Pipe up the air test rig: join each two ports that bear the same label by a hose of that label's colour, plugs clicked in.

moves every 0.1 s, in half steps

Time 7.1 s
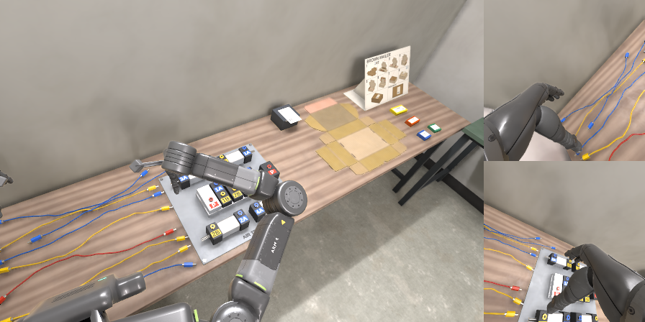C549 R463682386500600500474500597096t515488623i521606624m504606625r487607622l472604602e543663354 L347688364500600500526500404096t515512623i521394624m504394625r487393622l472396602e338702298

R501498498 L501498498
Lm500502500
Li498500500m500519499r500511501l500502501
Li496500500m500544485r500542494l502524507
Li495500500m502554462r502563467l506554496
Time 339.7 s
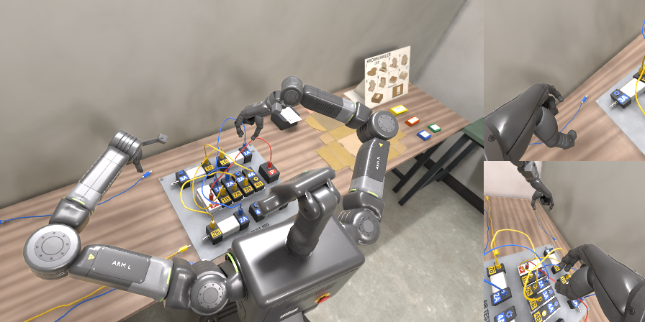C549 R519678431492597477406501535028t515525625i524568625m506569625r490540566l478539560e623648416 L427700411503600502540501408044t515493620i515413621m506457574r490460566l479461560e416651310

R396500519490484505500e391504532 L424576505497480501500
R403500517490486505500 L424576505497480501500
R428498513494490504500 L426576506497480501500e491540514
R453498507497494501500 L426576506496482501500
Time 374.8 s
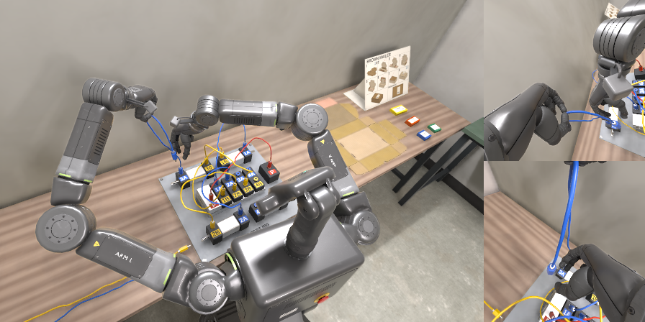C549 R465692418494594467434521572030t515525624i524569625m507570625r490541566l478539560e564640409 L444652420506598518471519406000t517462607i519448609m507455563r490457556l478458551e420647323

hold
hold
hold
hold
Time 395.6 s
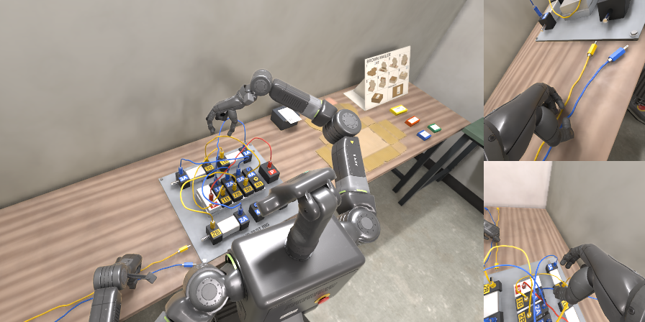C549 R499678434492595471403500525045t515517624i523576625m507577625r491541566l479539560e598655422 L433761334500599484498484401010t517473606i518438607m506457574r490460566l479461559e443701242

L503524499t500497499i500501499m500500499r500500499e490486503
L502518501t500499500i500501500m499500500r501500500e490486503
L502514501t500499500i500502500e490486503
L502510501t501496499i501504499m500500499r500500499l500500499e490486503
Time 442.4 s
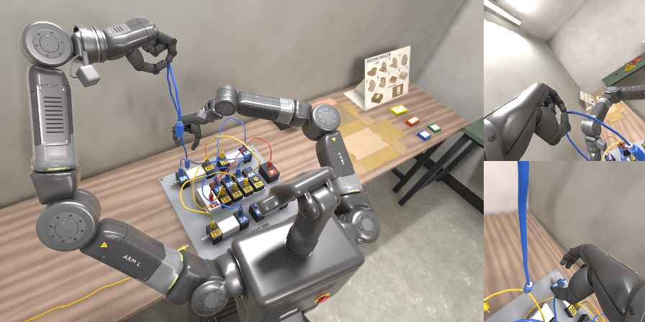C549 R469681420485595473413500549045t515516624i523576625m507577625r491541566l479539560e576646417 L468587390553576538438565456000t517462607i519448608m507455563r490457556l478458551e430627317

hold
hold
hold
hold
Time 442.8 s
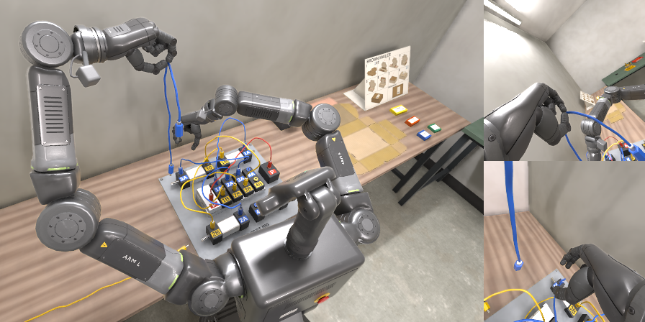C549 R469681420485595473413500549045t515516624i523576625m507577625r491541566l479539560e576646417 L468587390553576538438565456000t517462607i519448608m507455563r490457556l478458551e430627317

hold
hold
hold
hold
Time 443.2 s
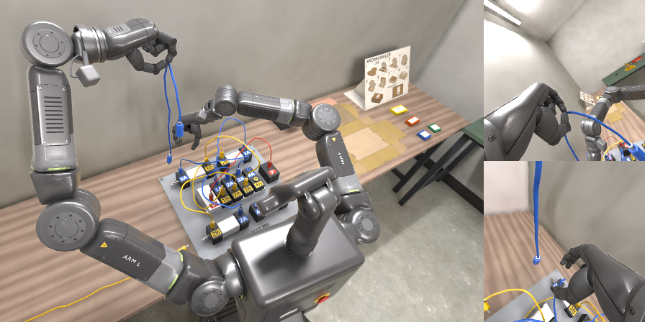C549 R469681420485595473413500549045t515516624i523576625m507577625r491541566l479539560e576646417 L468587390553576538438565456000t517462607i519448608m507455563r490457556l478458551e430627317

hold
hold
hold
hold
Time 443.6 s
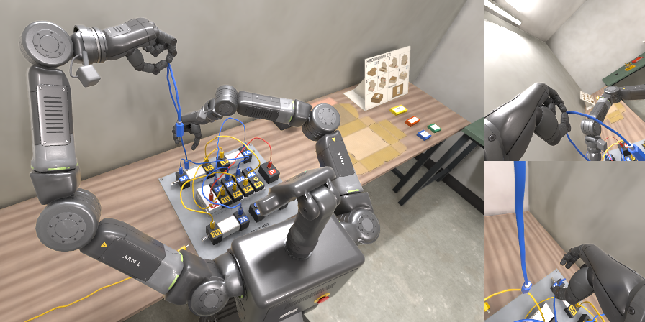C549 R469681420485595473413500549045t515516624i523576625m507577625r491541566l479539560e576646417 L468587390553576538438565456000t517462607i519448608m507455563r490457556l478458551e430627317

hold
hold
hold
hold
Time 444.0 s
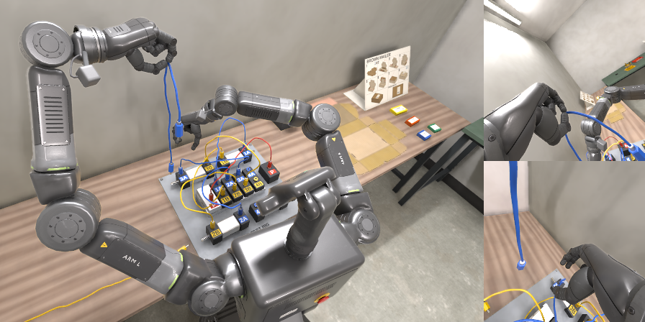C549 R469681420485595473413500549045t515516624i523576625m507577625r491541566l479539560e576646417 L468587390553576538438565456000t517462607i519448608m507455563r490457556l478458551e430627317

hold
hold
hold
hold
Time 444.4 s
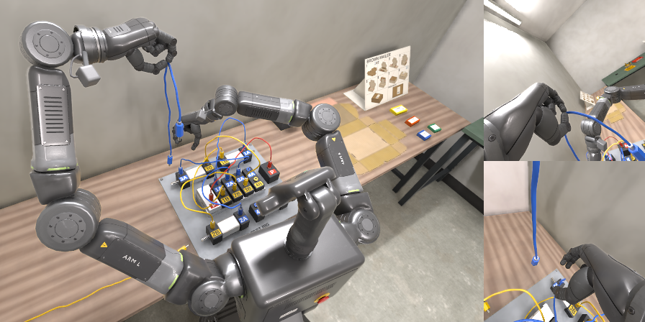C549 R469681420485595473413500549045t515516624i523576625m507577625r491541566l479539560e576646417 L468587390553576538438565456000t517462607i519448608m507455563r490457556l478458551e430627317

hold
hold
hold
hold
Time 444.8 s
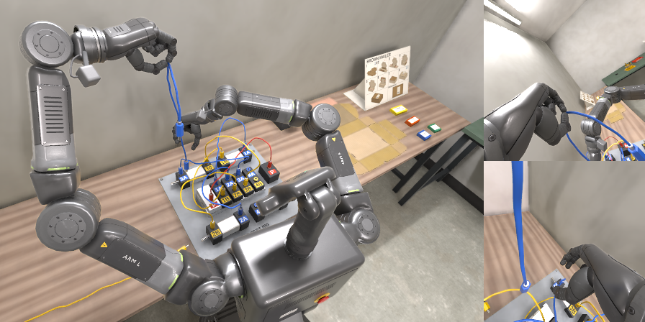C549 R469681420485595473413500549045t515516624i523576625m507577625r491541566l479539560e576646417 L468587390553576538438565456000t517462607i519448608m507455563r490457556l478458551e430627317

hold
hold
hold
hold
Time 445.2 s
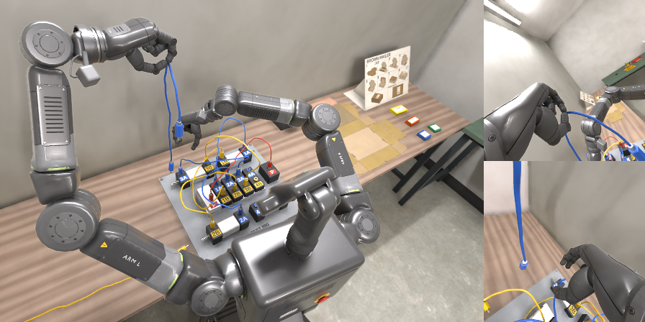C549 R469681420485595473413500549045t515516624i523576625m507577625r491541566l479539560e576646417 L468587390553576538438565456000t517462607i519448608m507455563r490457556l478458551e430627317

hold
hold
hold
hold
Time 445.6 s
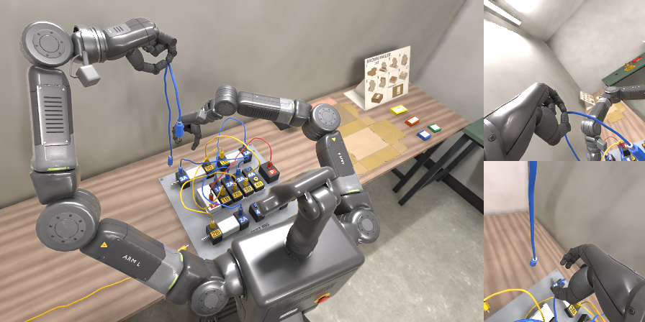C549 R469681420485595473413500549045t515516624i523576625m507577625r491541566l479539560e576646417 L468587390553576538438565456000t517462607i519448608m507455563r490457556l478458551e430627317

hold
hold
hold
hold
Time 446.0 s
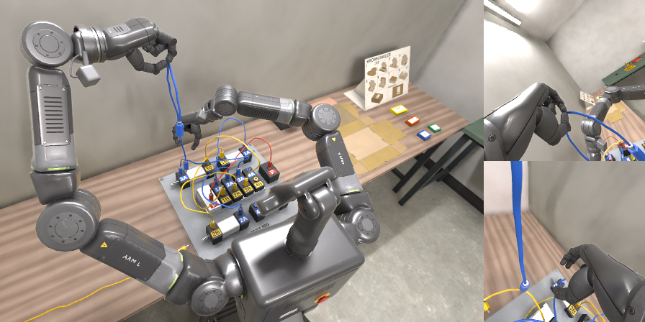C549 R469681420485595473413500549045t515516624i523576625m507577625r491541566l479539560e576646417 L468587390553576538438565456000t517462607i519448608m507455563r490457556l478458551e430627317

hold
hold
hold
hold
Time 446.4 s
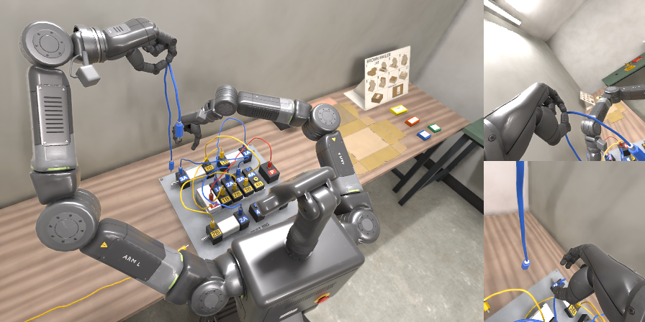C549 R469681420485595473413500549045t515516624i523576625m507577625r491541566l479539560e576646417 L468587390553576538438565456000t517462607i519448608m507455563r490457556l478458551e430627317

hold
hold
hold
hold
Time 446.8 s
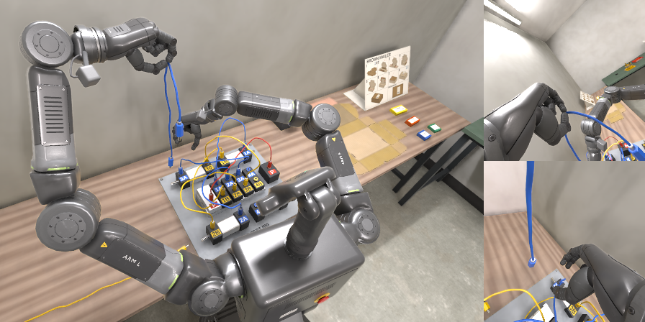C549 R469681420485595473413500549045t515516624i523576625m507577625r491541566l479539560e576646417 L468587390553576538438565456000t517462607i519448608m507455563r490457556l478458551e430627317

hold
hold
hold
hold
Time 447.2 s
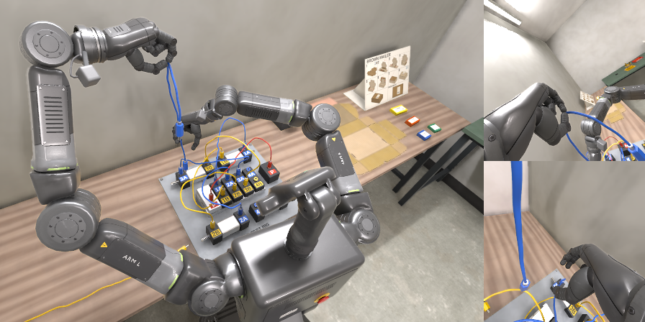C549 R469681420485595473413500549045t515516624i523576625m507577625r491541566l479539560e576646417 L468587390553576538438565456000t517462607i519448608m507455563r490457556l478458551e430627317

hold
hold
hold
hold
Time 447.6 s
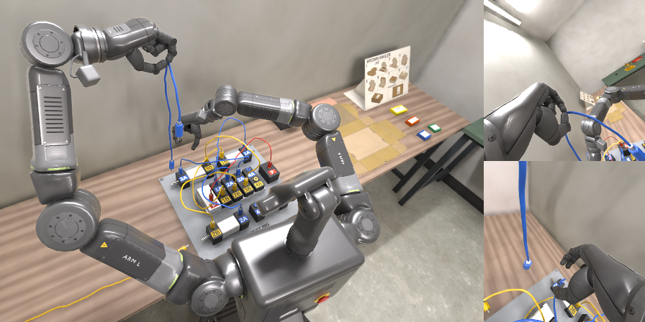C549 R469681420485595473413500549045t515516624i523576625m507577625r491541566l479539560e576646417 L468587390553576538438565456000t517462607i519448608m507455563r490457556l478458551e430627317

hold
hold
hold
hold
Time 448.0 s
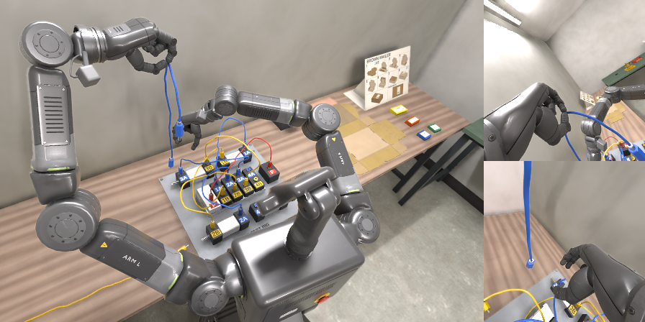C549 R469681420485595473413500549045t515516624i523576625m507577625r491541566l479539560e576646417 L468587390553576538438565456000t517462607i519448608m507455563r490457556l478458551e430627317

hold
hold
hold
hold
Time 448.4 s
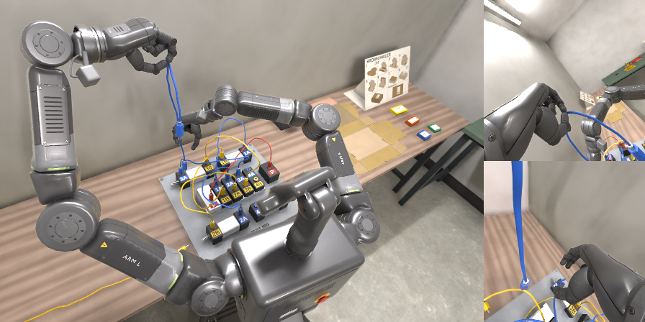C549 R469681420485595473413500549045t515516624i523576625m507577625r491541566l479539560e576646417 L468587390553576538438565456000t517462607i519448608m507455563r490457556l478458551e430627317

hold
hold
hold
hold
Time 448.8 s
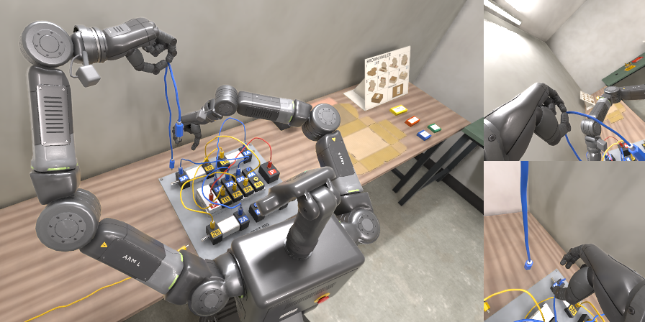C549 R469681420485595473413500549045t515516624i523576625m507577625r491541566l479539560e576646417 L468587390553576538438565456000t517462607i519448608m507455563r490457556l478458551e430627317

hold
hold
hold
hold
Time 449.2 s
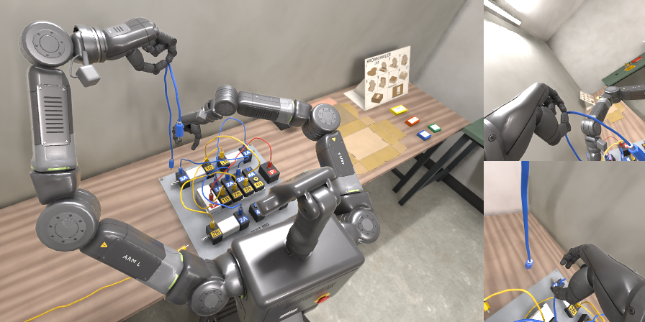C549 R469681420485595473413500549045t515516624i523576625m507577625r491541566l479539560e576646417 L468587390553576538438565456000t517462607i519448608m507455563r490457556l478458551e430627317

hold
hold
hold
hold
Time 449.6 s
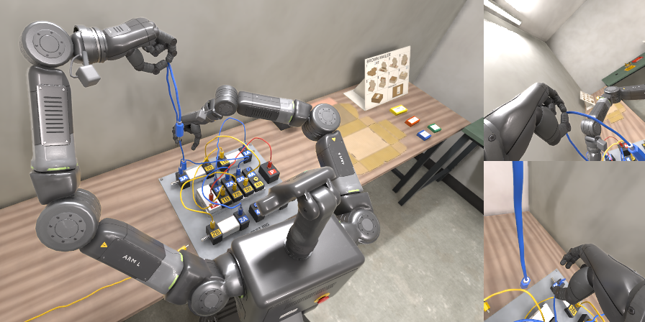C549 R469681420485595473413500549045t515516624i523576625m507577625r491541566l479539560e576646417 L468587390553576538438565456000t517462607i519448608m507455563r490457556l478458551e430627317

hold
hold
hold
hold
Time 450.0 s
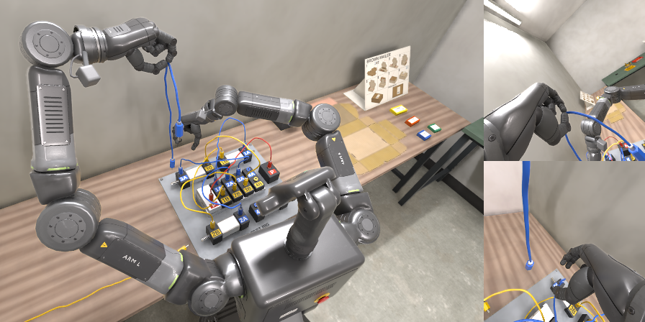C549 R469681420485595473413500549045t515516624i523576625m507577625r491541566l479539560e576646417 L468587390553576538438565456000t517462607i519448608m507455563r490457556l478458551e430627317

hold
hold
hold
hold
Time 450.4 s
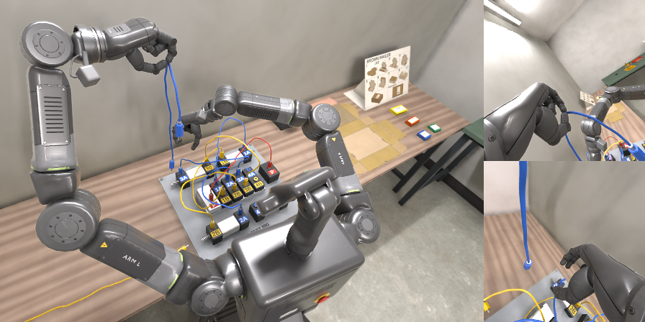C549 R469681420485595473413500549045t515516624i523576625m507577625r491541566l479539560e576646417 L468587390553576538438565456000t517462607i519448608m507455563r490457556l478458551e430627317

hold
hold
hold
hold
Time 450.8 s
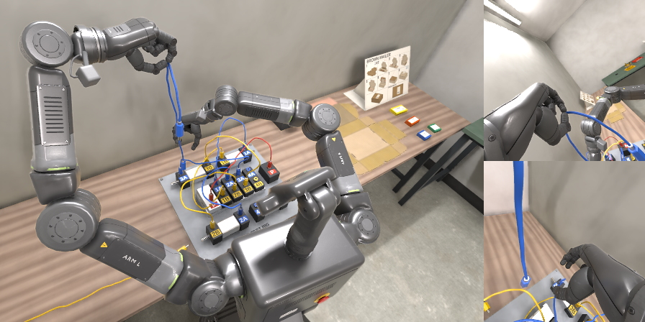C549 R469681420485595473413500549045t515516624i523576625m507577625r491541566l479539560e576646417 L468587390553576538438565456000t517462607i519448608m507455563r490457556l478458551e430627317

hold
hold
hold
hold
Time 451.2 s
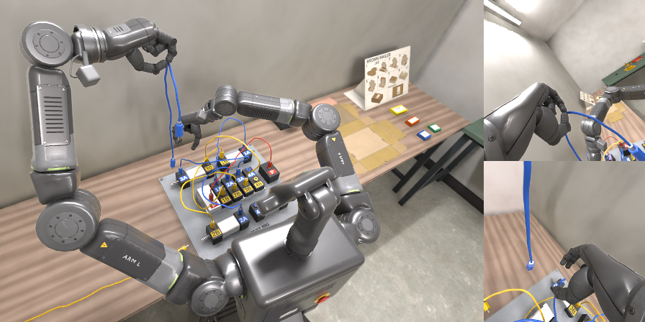C549 R469681420485595473413500549045t515516624i523576625m507577625r491541566l479539560e576646417 L468587390553576538438565456000t517462607i519448608m507455563r490457556l478458551e430627317

hold
hold
hold
hold
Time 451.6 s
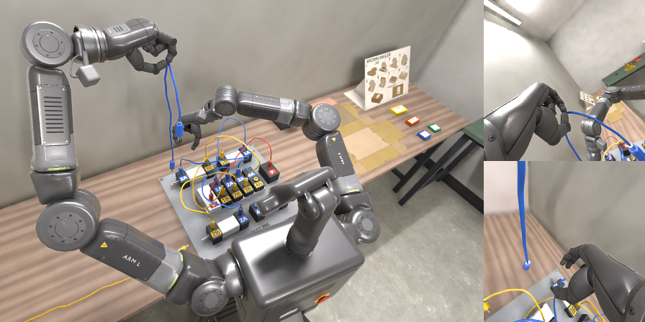C549 R469681420485595473413500549045t515516624i523576625m507577625r491541566l479539560e576646417 L468587390553576538438565456000t517462607i519448608m507455563r490457556l478458551e430627317

hold
hold
hold
hold
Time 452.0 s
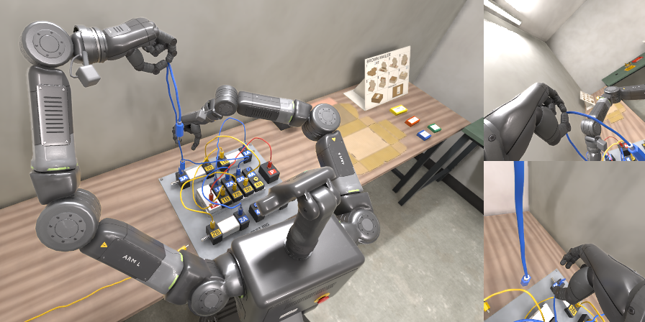C549 R469681420485595473413500549045t515516624i523576625m507577625r491541566l479539560e576646417 L468587390553576538438565456000t517462607i519448608m507455563r490457556l478458551e430627317

hold
hold
hold
hold
